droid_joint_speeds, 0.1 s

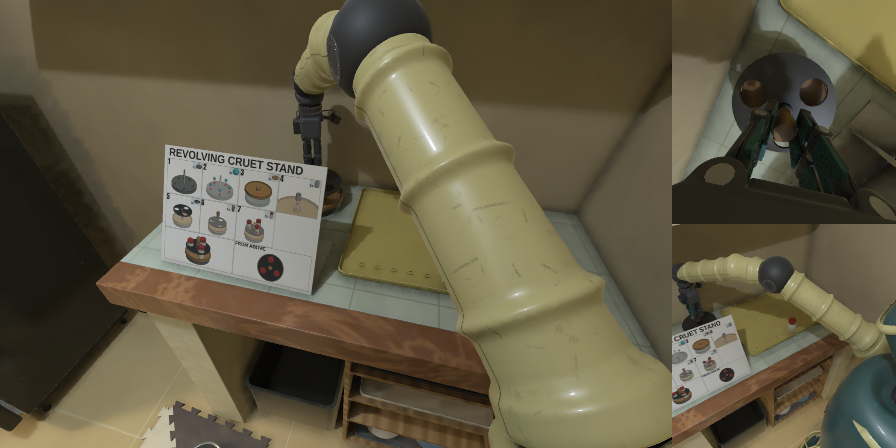R joints 123 -13 -1 54 9 -68 103, 971 -46 151, 0 0 -100, -99 10 0, 26. Torso joints 597. Base. Camera 135 -11 596, 76 -10 -64, -12 -99 0

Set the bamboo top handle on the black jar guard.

[-0.01, 0.04, 0.08, 0.00, -0.09, 0.01, -0.38, 0.63, 0.000, 0.000, 0.000, 0.00]
